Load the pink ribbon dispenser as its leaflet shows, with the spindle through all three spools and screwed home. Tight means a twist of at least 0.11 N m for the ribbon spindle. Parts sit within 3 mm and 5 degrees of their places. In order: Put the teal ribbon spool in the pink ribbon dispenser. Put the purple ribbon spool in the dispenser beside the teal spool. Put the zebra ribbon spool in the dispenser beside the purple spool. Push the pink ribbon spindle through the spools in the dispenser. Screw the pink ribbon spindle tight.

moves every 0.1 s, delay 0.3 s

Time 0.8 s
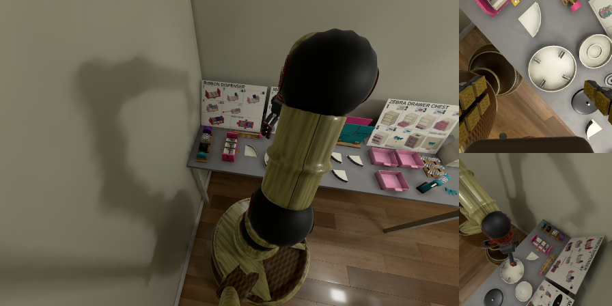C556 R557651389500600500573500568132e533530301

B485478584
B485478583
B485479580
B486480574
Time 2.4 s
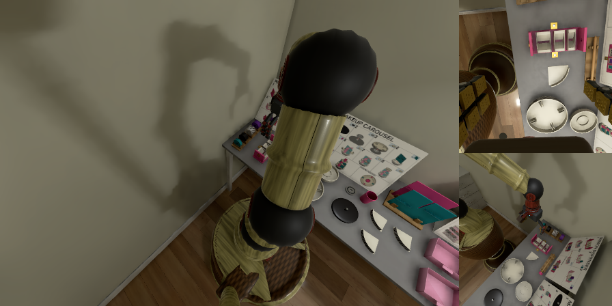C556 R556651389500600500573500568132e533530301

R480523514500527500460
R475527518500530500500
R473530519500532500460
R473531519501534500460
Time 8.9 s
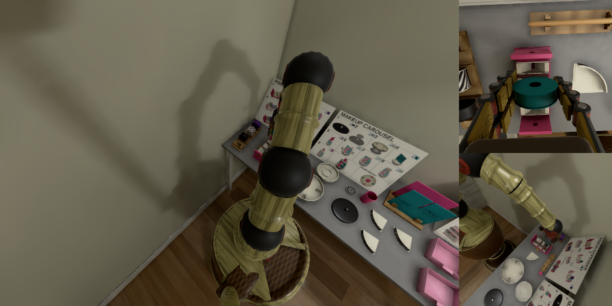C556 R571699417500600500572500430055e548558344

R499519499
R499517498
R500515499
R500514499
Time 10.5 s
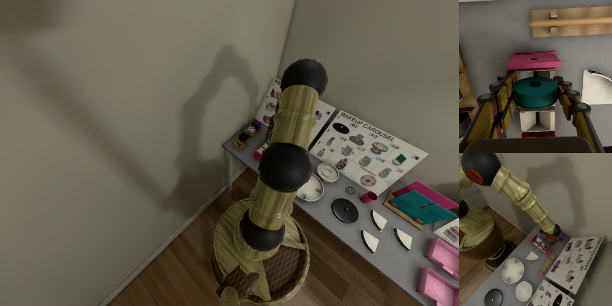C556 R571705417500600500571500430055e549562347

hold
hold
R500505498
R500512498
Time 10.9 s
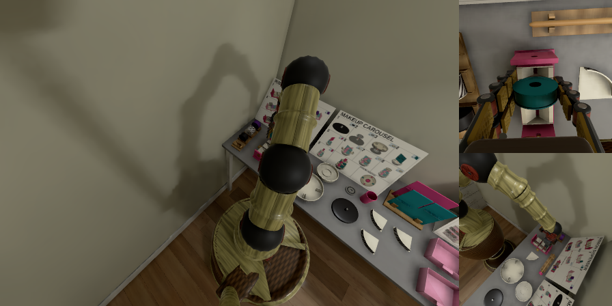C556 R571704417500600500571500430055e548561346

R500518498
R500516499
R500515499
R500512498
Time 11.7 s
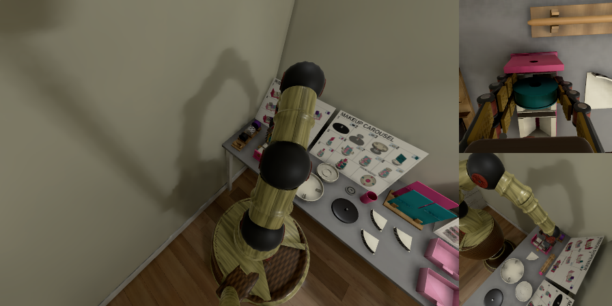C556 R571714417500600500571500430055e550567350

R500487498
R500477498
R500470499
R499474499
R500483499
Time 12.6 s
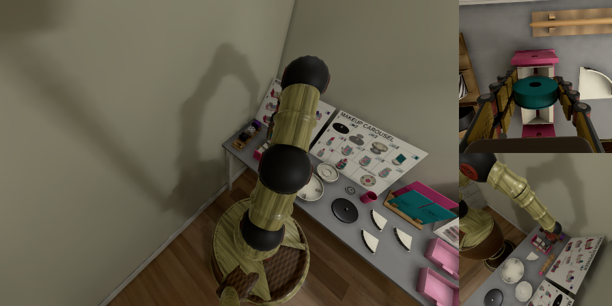C556 R571704417500600500571500430055e548561346

R499502498
R500509498
R500515499
R500517499
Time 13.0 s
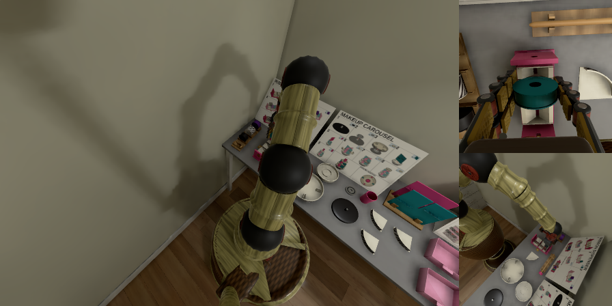C556 R571704417500600500571500430055e548561346

R500515499
R500514498
R500510499
hold
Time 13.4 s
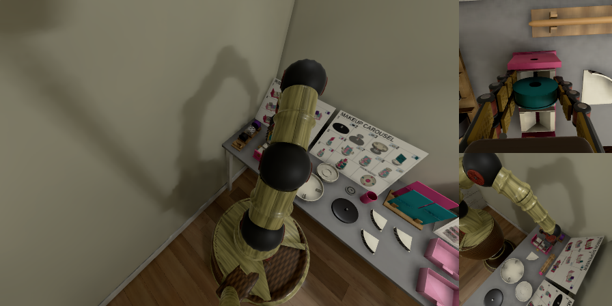C556 R571712417500600500571500430055e549566349

hold
hold
hold
R500487498
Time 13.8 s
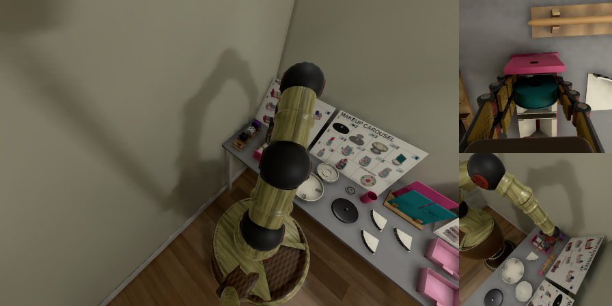C556 R571714417500600500571500430055e550567350

R500477499
R500470499
R500475498
R500484499
R500493500
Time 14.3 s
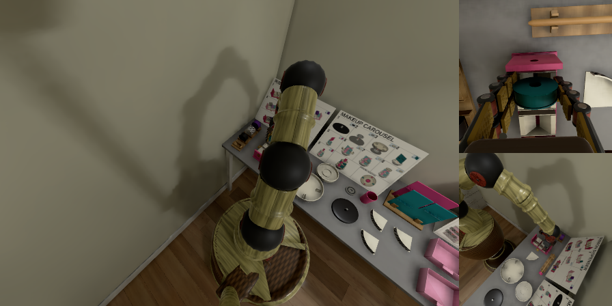C556 R571708417500600500571500430055e549563347

hold
hold
R500498498
hold
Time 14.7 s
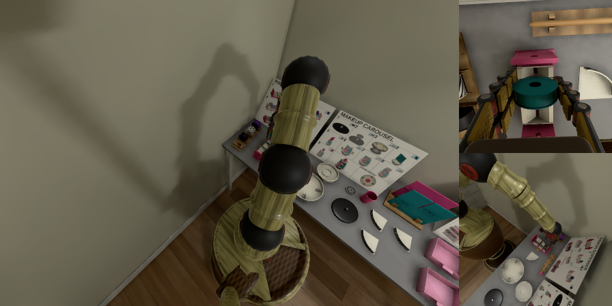C556 R571704418500600500571500430055e548561346

hold
R500498498
hold
R500498498
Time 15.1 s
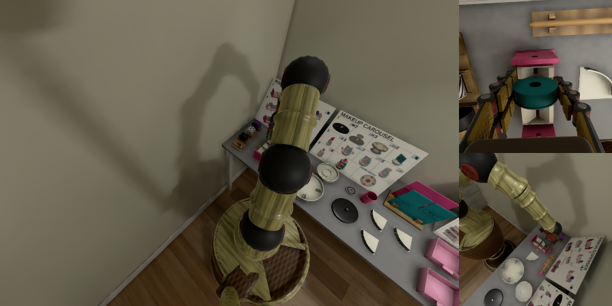C556 R571704417500600500571500430055e548561346

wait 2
R494505505
R488512510
R486516511
R490513508
R495510504
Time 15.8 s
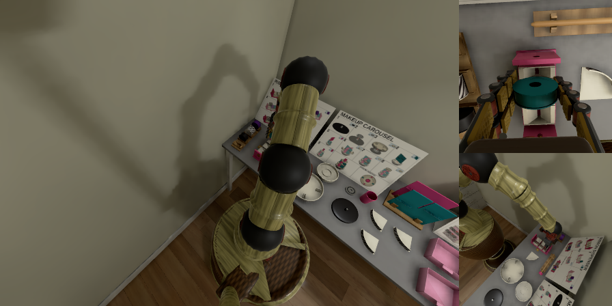C556 R568706420500600500571500429055e547563349

R498509501
R499509499
R499508499
R500504499
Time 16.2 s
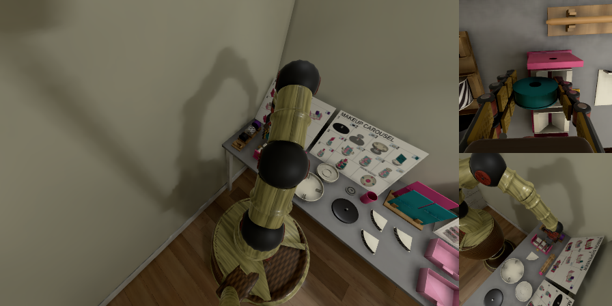C556 R566712422500600500571500429055e547567352

hold
R500498499
R500498499
hold
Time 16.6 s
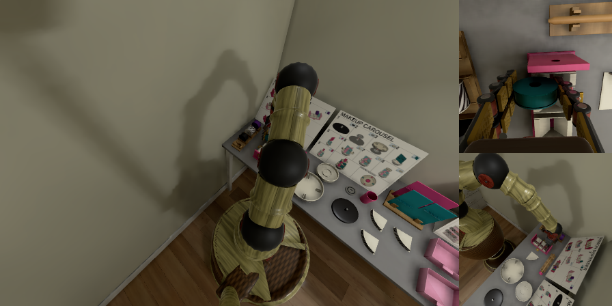C556 R566715422500600500571500430055e547569353

hold
hold
R500498499
hold
hold
R499499500
R499500500
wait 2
R499499499500500500510
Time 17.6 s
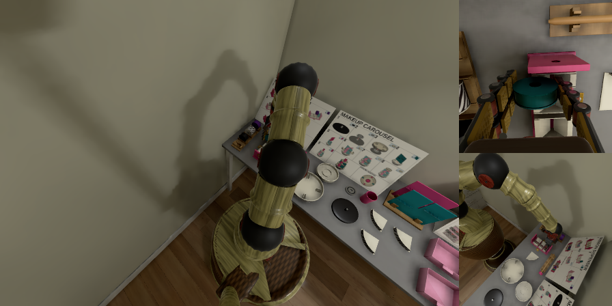C556 R566715423500600500571500429055e547569353

R499499499500500500506
hold
hold
R500499498
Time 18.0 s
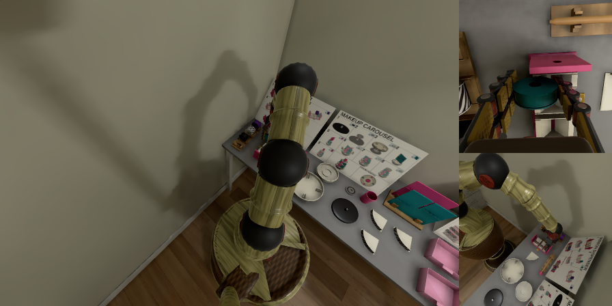C556 R565715423500600500571500430055e547569354

hold
hold
R500495499
R500492499
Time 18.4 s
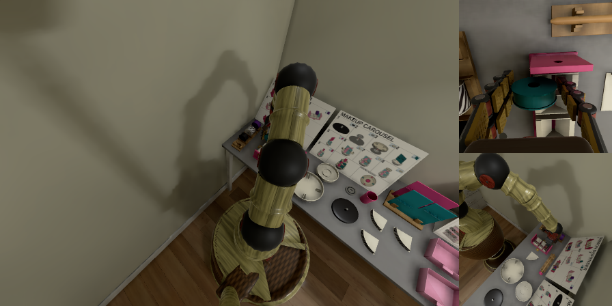C556 R565715423500600500571500430061e547569353

R500488499
R500487498
R500489499
R500492499
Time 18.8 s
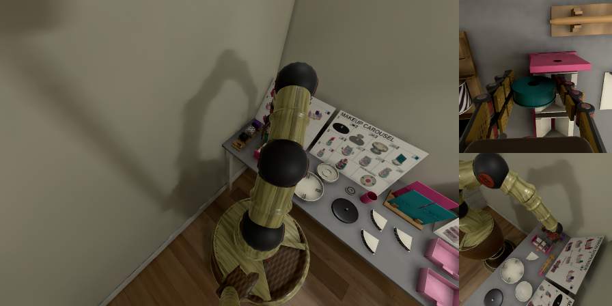C556 R565712422500600500571500430061e547568352

hold
hold
R500499498500500500492
hold
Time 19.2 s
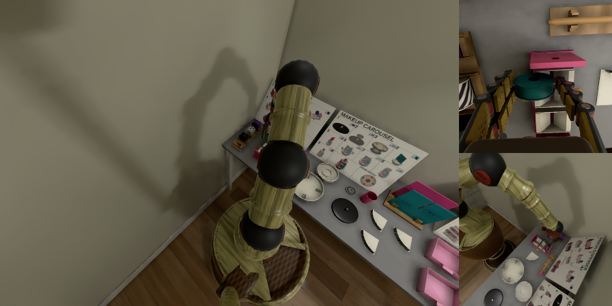C556 R565710423500600500571500430061e546566351

hold
R500498499
hold
hold
hold
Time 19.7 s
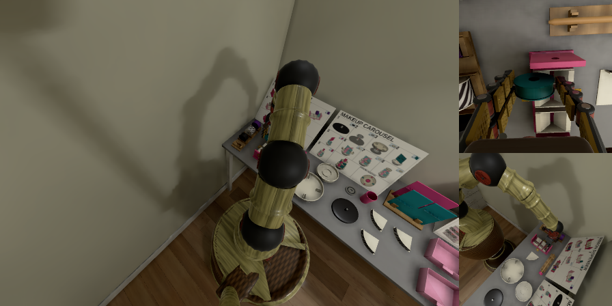C556 R565710423500600500571500430057e546566351

hold
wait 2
R504494495
R508491491
R512492486
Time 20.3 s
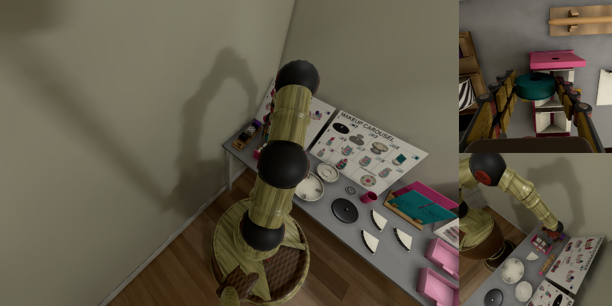C556 R565710423500600500571500430056e546567352

R513498484
R510504489
R505509494
R501511498
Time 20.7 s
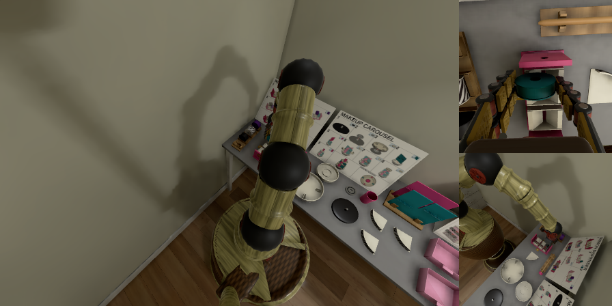C556 R569709418500600500571500430056e548564349

R500510499
R500505499
hold
hold
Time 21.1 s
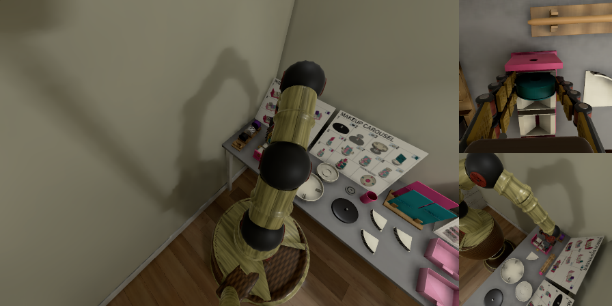C556 R571714417500600500571500429056e550567350

R500499498500500500519
hold
hold
hold
hold
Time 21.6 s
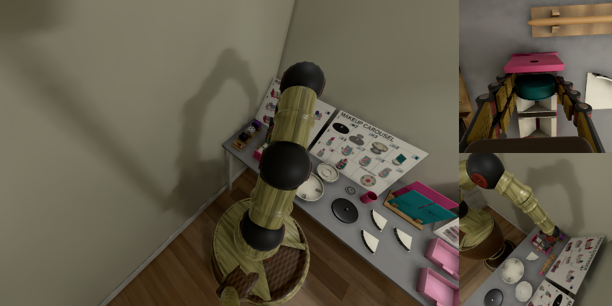C556 R571714417500600500571500430056e550567350

hold
hold
hold
hold
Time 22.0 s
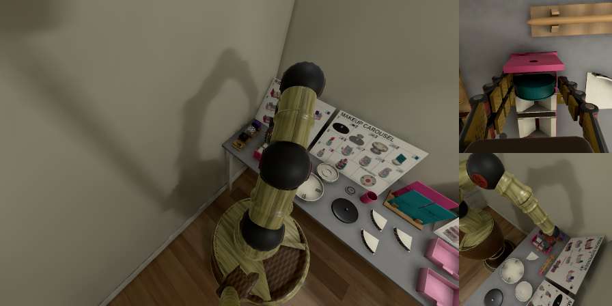C556 R571714417500600500571500430075e550567350

hold
R500486499
R500474499
R499459502
R496455504500499501500
R490460519500498500500
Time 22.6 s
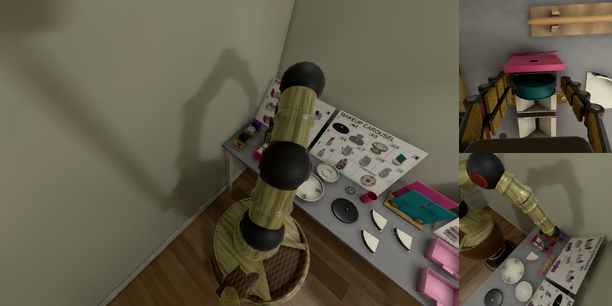C556 R571711417500600500571500430076e549564348

R482474532499498500500
R477488543499498500500
R475497546500497500500
R475503545
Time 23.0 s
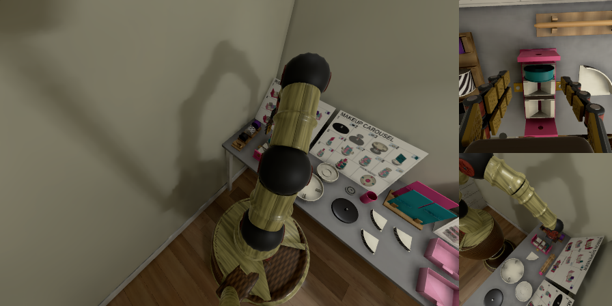C556 R567695425500600500572500431076e545559347

R475505544501498500500
R476509541
R478511538501499501500
R484512529
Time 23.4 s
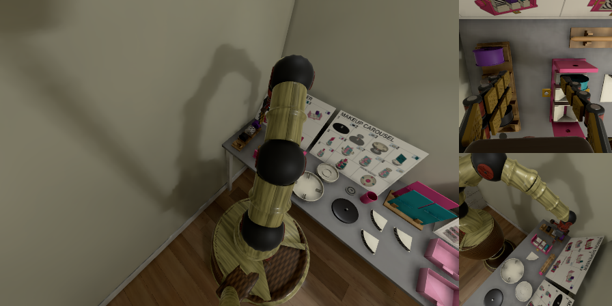C556 R557696443501600499574499433076e541568357

R489508521
R495504509
R498499502
hold
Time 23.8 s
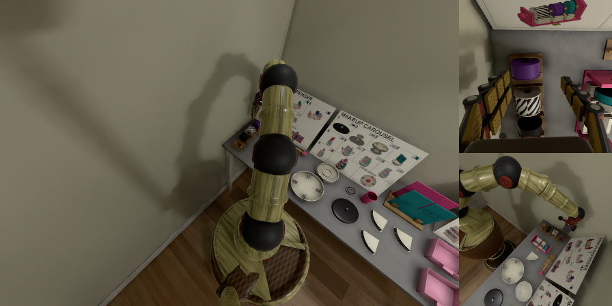C557 R551700455500600499575499434076e538579365

hold
hold
R499509499
R499519499
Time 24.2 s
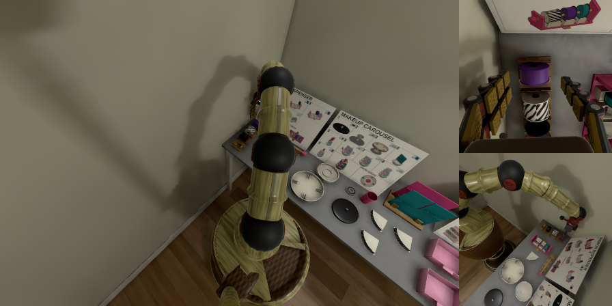C556 R549701457500600500575500434076e538579366

R498528498500499500500
R499527499501499499477
R499524498
R500518498
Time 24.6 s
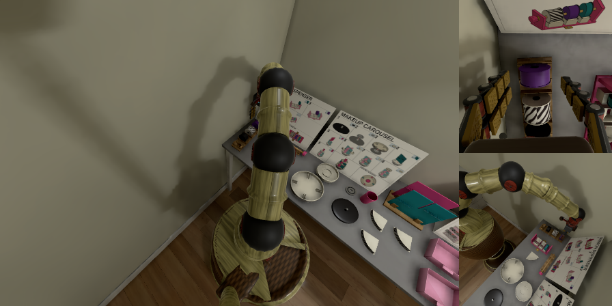C557 R549708457500600500575500434076e538583368

R500510498
hold
hold
hold
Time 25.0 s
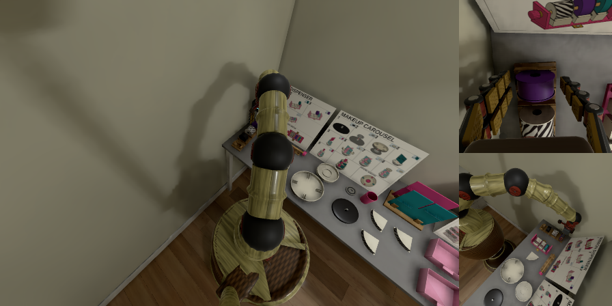C557 R549716457501600500576500435068e538588370

R500485499
R500472498
R501455496
R503451489499501501500
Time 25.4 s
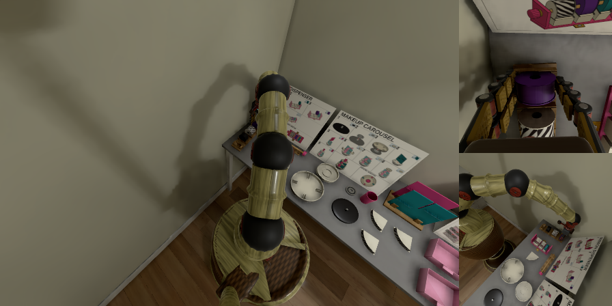C557 R549715456501600500576500435056e538587370

R508454476
R512467461499502500500
R516483450500503500500
R517493446499503500500
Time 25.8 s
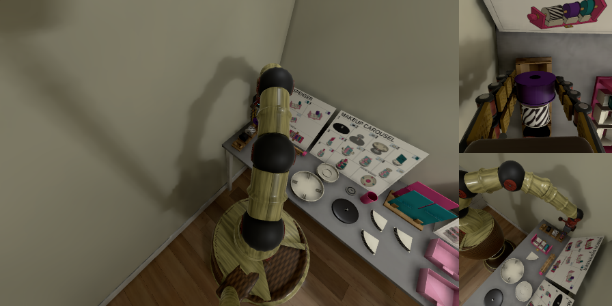C557 R550698453500600501575500434056e538575363

R517502444499503500500
R517505445
R516510447499502500500
R515511451
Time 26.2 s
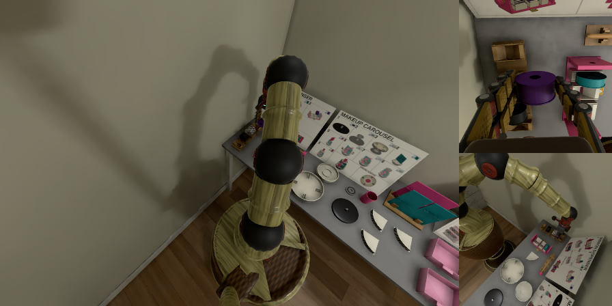C556 R557694433500600501572501431056e541562350

R512511461
R509508472
R504504485
hold
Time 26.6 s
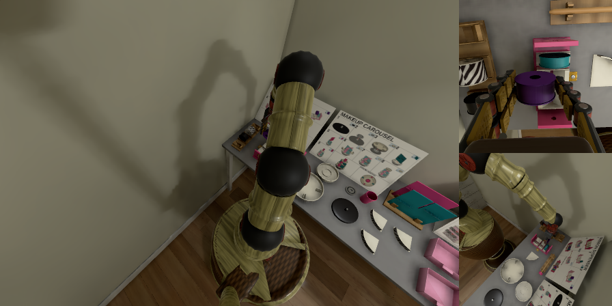C556 R562699415500600501571501430056e544556342

hold
R500498499
hold
R501502498
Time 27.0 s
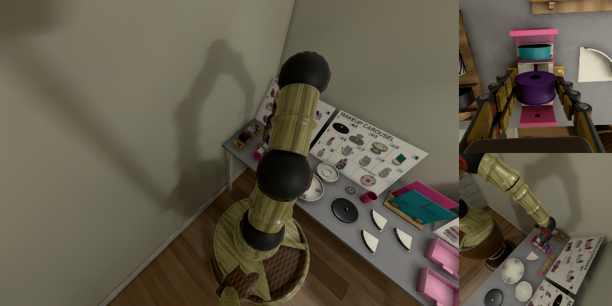C556 R564701410500600500571500430056e544556341

R501510499
R501516499
R500517499
R500514499
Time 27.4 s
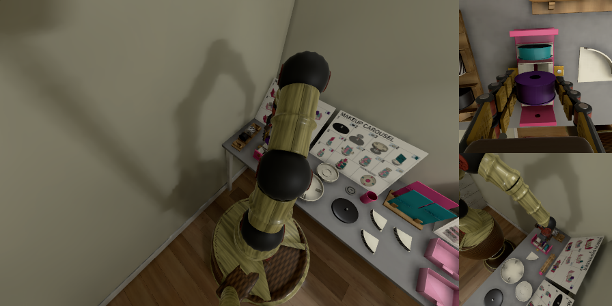C556 R564703411500600500571500430056e545557342

R500513498
R500512498
R500511499
R500508499
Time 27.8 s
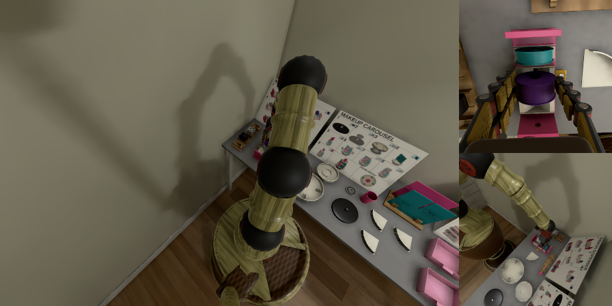C556 R564710410500600500571500430056e546561345

R500504499
hold
hold
R500499498500500500519
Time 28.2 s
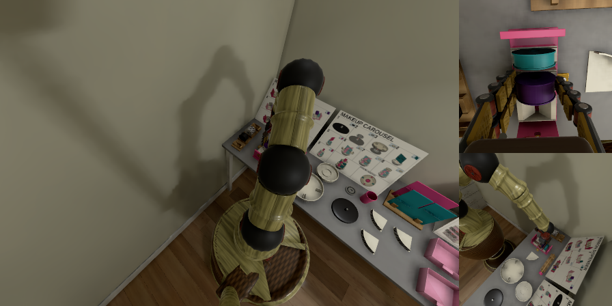C556 R564714410500600500571500430056e546563347

hold
hold
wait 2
R500498499
hold
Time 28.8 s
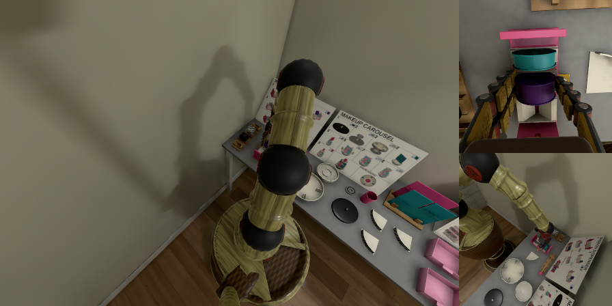C556 R564714410500600500571500430059e546563347

hold
hold
hold
R500485499
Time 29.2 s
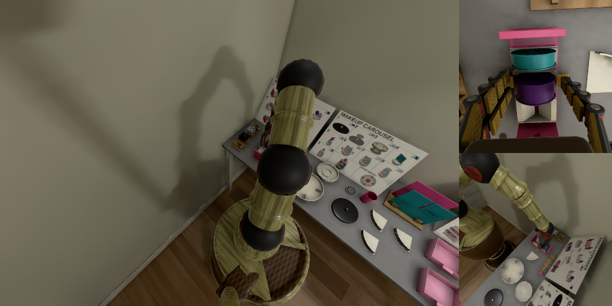C556 R564714410500600500571500430076e546563347

R499470500
R497454504
R491451508500499500500
R481462522500498500500
R470480535499497500500
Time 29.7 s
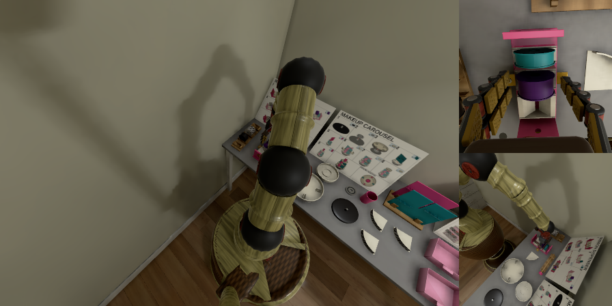C556 R563704411500600501571500430076e545558342

R464496544499497500500
R463503546499497500500
R464509542500498501500
R467512537501498501500
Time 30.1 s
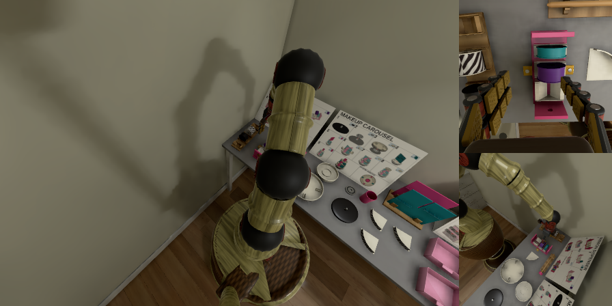C556 R555694422501600500573500432076e539557346

R474512529
R482510521
R491505511
R497501502
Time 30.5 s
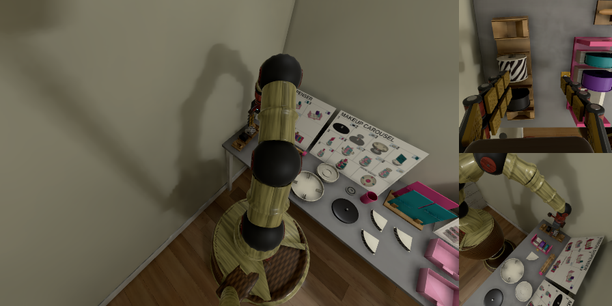C557 R541699438500600499575499434076e533567356

hold
hold
hold
R499508501
